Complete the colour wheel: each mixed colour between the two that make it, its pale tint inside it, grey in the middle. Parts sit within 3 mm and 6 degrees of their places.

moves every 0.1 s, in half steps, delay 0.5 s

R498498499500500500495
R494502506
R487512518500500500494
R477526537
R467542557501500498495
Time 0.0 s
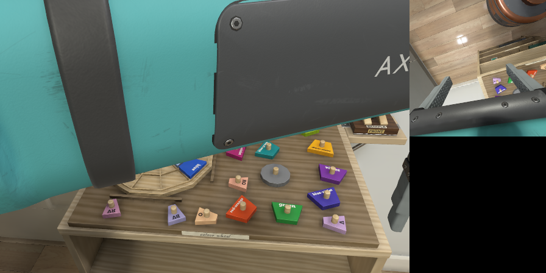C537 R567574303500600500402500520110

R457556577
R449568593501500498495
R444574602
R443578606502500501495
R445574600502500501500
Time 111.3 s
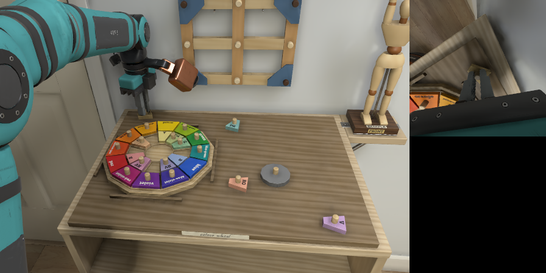C537 R454626450500600500540500592010

R510472400500430500500
R512484385500418500500
R516494387500408500500
R517498397500406500500
R520498418500404500500
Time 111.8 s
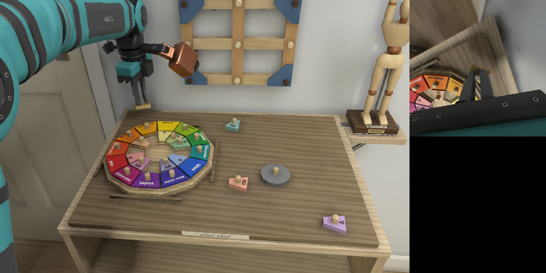C537 R455614445500600500528500596010

R521498435500404500500
R523498455500402500500
R525502471500404500500
R526506485501412498500
R524510496500424500500
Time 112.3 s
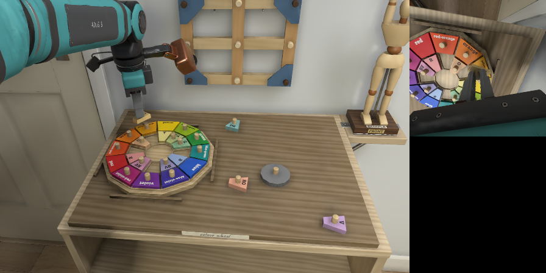C537 R458612423500600500467500595010

R516508501500442500500
R512508500500460500500
R507504500500478500500
hold
hold
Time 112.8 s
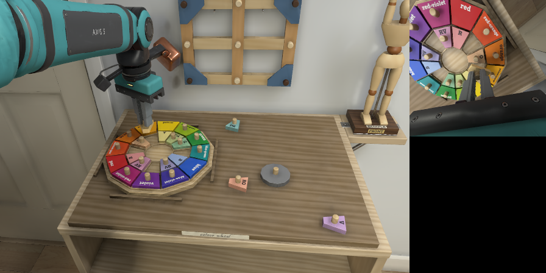C537 R463613416500600500415500552010

hold
R498512499
R498526499
R498536499
R499534497
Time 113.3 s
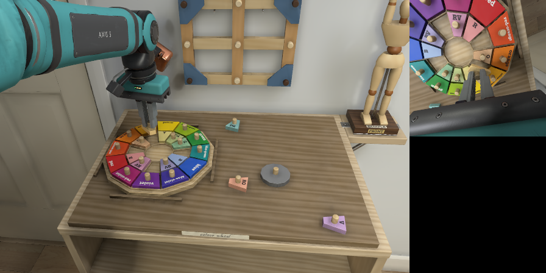C537 R465615416500600500405500531010

R499526497
R499518497
R500510500
R499506497500498500511
R499502497
hold
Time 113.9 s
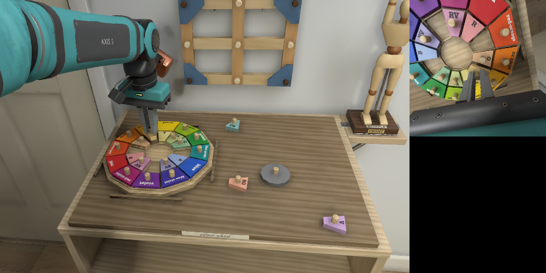C537 R465620416500600500405500531010

hold
R500496500
R500484500
R501470498500502500508
R509460494501510498500
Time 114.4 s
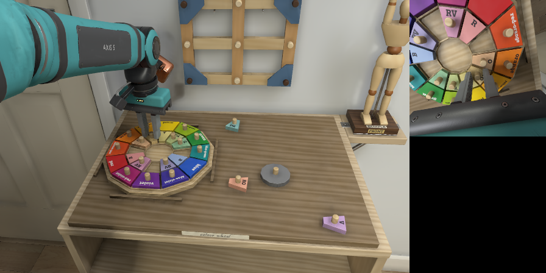C537 R465623416500600500405500530021

R522458488501520498500
R542464481500536500500
R564472476500552500500
R587484477500572500500
R608490482500588500500
R620496499500598500500
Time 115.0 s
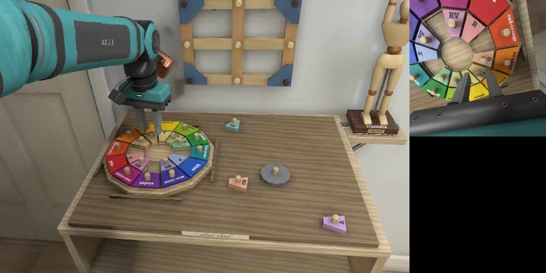C537 R465619416500600500406500533029

R627498523500600500500
R631502551501600498500
R633504573501600498500
R625512587499592497500
R611518590498582499500
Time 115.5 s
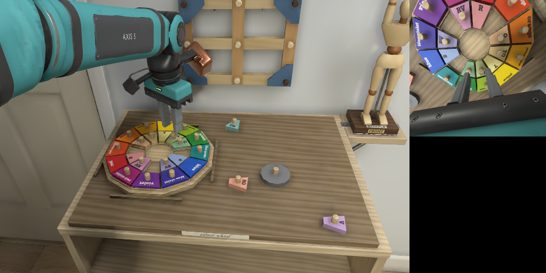C537 R481614412500600500430500572029

R585520576498562499500
R559518556501544498500
R532510532
R513502513501510498500
hold
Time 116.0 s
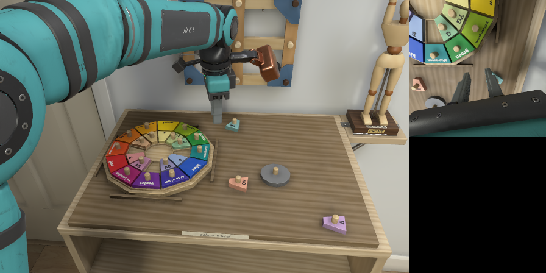C537 R508615425500600500495500600029

R498498499
hold
hold
hold
hold
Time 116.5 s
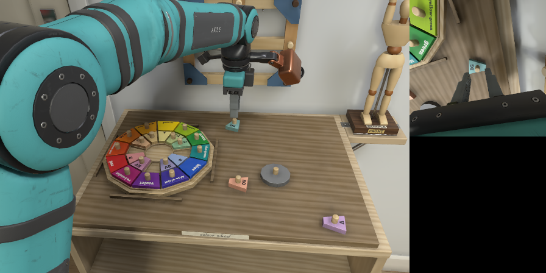C537 R519619434500600500520500598029

hold
R496496500
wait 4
R499510497
R499522497
R499532497
R498532496
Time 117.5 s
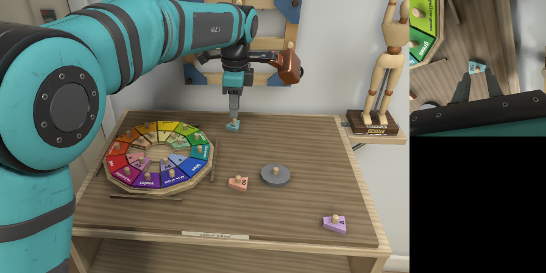C537 R518619434500600500520500598029

R498524496
R498516499
R498510499
R498506499500500500470
hold
hold
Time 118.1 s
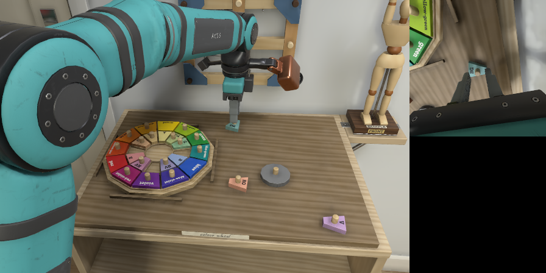C537 R519623434500600500520500598029

hold
R498494499
R498474499
R497450498
R494432491500492500500
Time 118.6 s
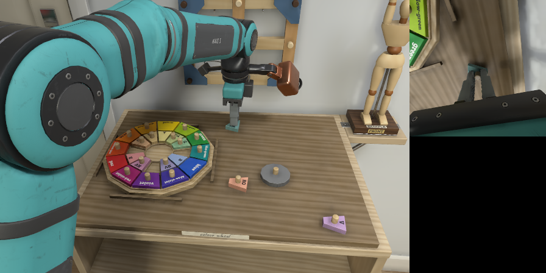C537 R518626434500600500520500598011

R487430483500482500500
R476440466500466500500
R466456453500450500500
R452472437500432500500
R444486427500418500500
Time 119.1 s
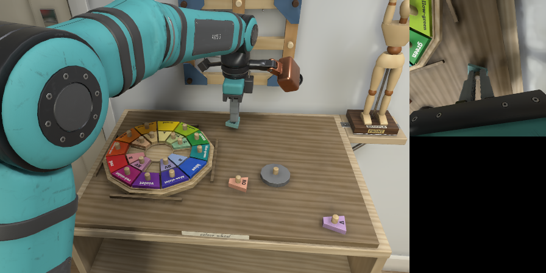C537 R518622434500600500520500598010

R437494423500410500500
R436498425500406500500
R436498432500406500500
R439498439500406500500
R441498447500406500500
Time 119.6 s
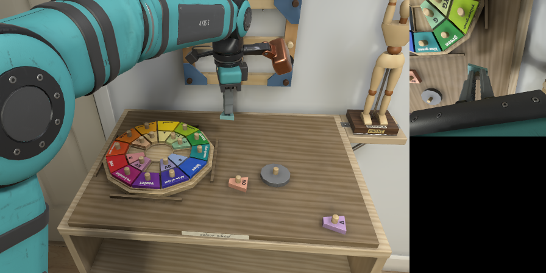C537 R512612425500600500487500599010

R442498452500406500500
R441498459500406500500
R442500464499406502500
R447504472499414502500
R454508479499424502500
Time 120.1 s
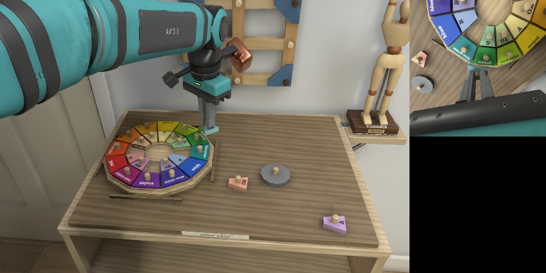C537 R500612411501600500427501569010

R466510486499442502500
R477508488502460501500
R486506492502478501500
hold
hold
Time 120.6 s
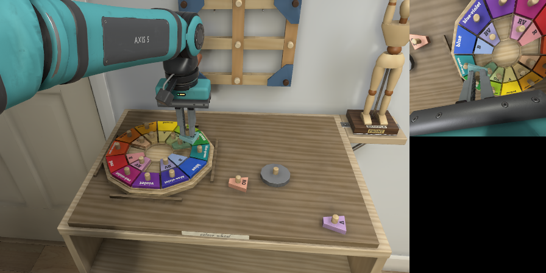C537 R488613403501600500400501508010

hold
hold
hold
hold
hold
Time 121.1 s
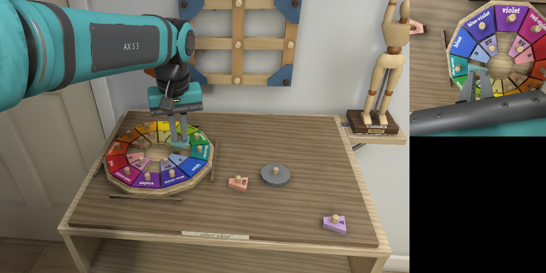C537 R484615402500600501401500485010

R500498500
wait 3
R499512497
R499526497
R499536497
R499534497
R501526498
R499518497
R498512499
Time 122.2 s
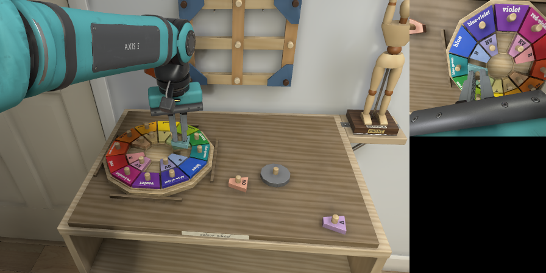C537 R484615402500600501401500485010

R498506499500500500512
hold
hold
hold
R498494499
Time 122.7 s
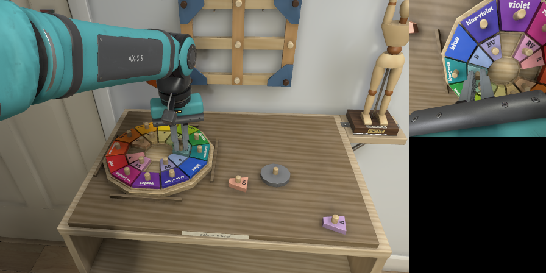C537 R484622402500600500401500485010

R498484499
R501470498500502500508
R506460494500508500500
R515458488500518500500
R526464476500532500500
R541472469500548500500
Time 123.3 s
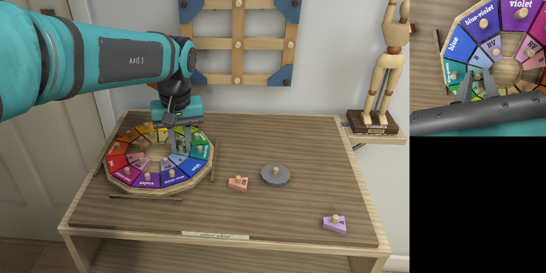C537 R484623402500600500401500485022

R555484457500566500500
R568492448500580500500
R574496442500588500500
R577496440500590500500
R577500440499592497500
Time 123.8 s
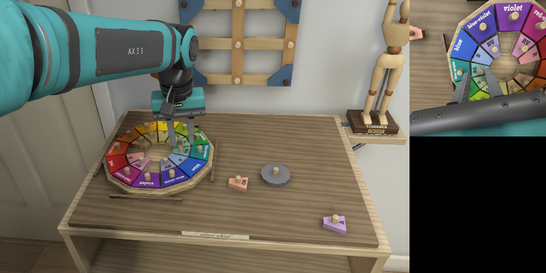C537 R486616400500600500400500493030

R576504442499590497500
R569512446498584499500
R560518453498574499500
R547520463498556499500
R533518473499538497500
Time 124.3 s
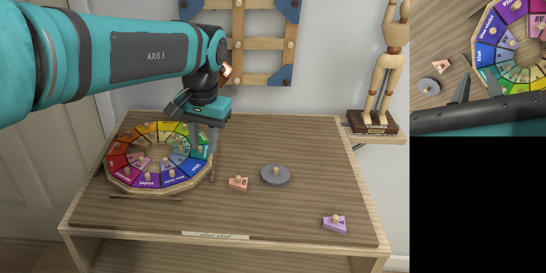C537 R500614390499600501412499548030

R517510484501520498500
R507504493
R500500496500502500500
hold
R498498499
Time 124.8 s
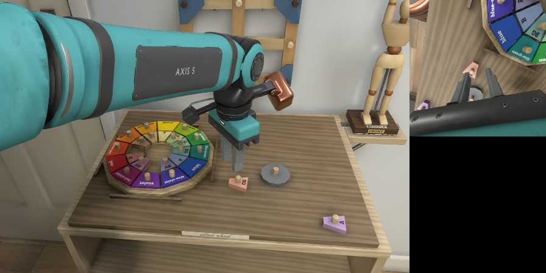C537 R514617380499600500453500588030

hold
hold
R498510499
R498522499
R498532499
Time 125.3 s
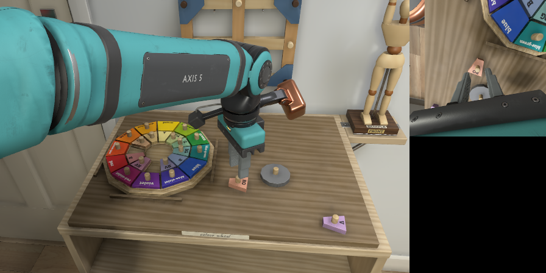C537 R516619378500600500462500592030

R498530499
R498524499
R498518499
R498510499
R498504499500500500470
hold
